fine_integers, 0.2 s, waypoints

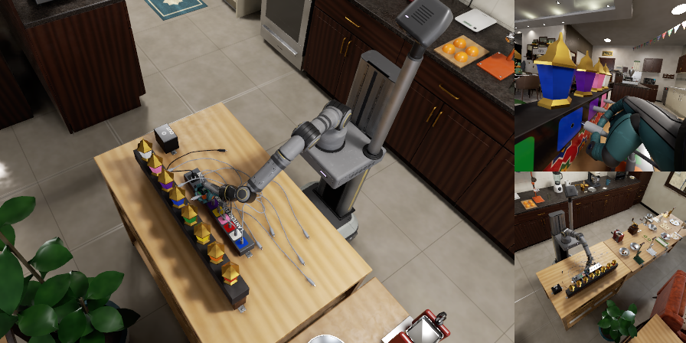R 700 -66 98, 70 -24 -68, 0 -95 33, 4, tips 15 26 91, 16 48 92, 6 38 53. Base. Camera 1067 743 1444, -38 -46 -80, -81 58 5
70039,-6557,9833,26188,1720,10626,363,1495,2648,9096,1571,4765,9164,552,3776,5293,0,0,0

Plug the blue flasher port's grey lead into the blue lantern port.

70187,-6518,9570,26190,1749,10647,0,1547,3107,8959,1639,4359,8957,550,3779,5284,5,-1,0
